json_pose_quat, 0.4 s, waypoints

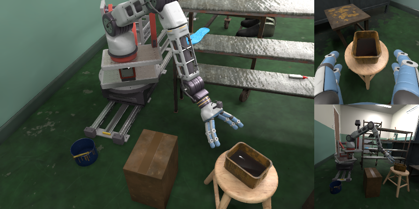R 926 413 456, 68 44 -59, 54 -84 0, 126, tips 19 -74 146, 18 74 146, -18 74 147, -18 -74 147. Base. Camera 1564 101 1228, -75 4 -66, 11 99 -7
{"arm": {"position": [0.926, 0.413, 0.456], "rotation": [0.127, -0.854, -0.253, -0.436], "gripper": 0.126, "thumb": [0.019, -0.074, 0.146], "index": [0.018, 0.074, 0.146], "middle": [-0.018, 0.074, 0.147], "ring": [-0.018, -0.074, 0.147]}, "base": [0.000, 0.000, 0.000]}

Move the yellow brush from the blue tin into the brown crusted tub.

{"arm": {"position": [0.907, 0.359, 0.476], "rotation": [0.094, -0.861, -0.222, -0.449], "gripper": 0.121, "thumb": [0.019, -0.068, 0.147], "index": [0.018, 0.068, 0.147], "middle": [-0.018, 0.069, 0.147], "ring": [-0.018, -0.069, 0.147]}}
